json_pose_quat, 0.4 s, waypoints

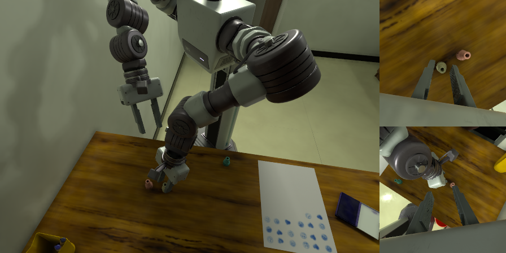R 478 262 225, 13 54 -83, 99 -2 14, 42. L 507 349 35, 34 1 -94, 2 -100 0, 34. Camera 606 622 671, -39 -52 -76, -82 58 2
{"right": {"position": [0.478, 0.262, 0.225], "rotation": [0.150, -0.670, -0.684, -0.248], "gripper": 0.042}, "left": {"position": [0.507, 0.349, 0.035], "rotation": [0.002, -0.985, -0.010, -0.173], "gripper": 0.034}}

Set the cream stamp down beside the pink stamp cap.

{"right": {"position": [0.478, 0.262, 0.226]}, "left": {"position": [0.497, 0.349, 0.107], "rotation": [0.001, -0.985, -0.010, -0.172], "gripper": 0.060}}
